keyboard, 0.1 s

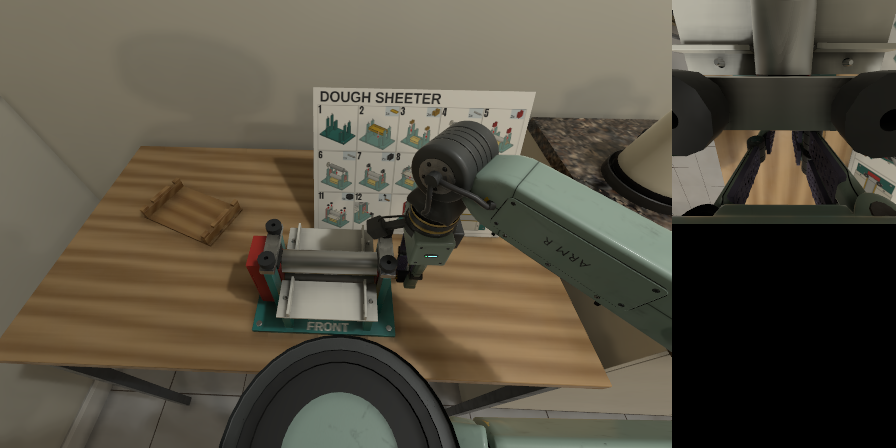R 129 452 245, 0 100 -1, 4 1 100, 21. Base. Head 2 52. Camera 1340, 0 79 62, 100 0 0

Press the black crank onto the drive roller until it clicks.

> a1 x9
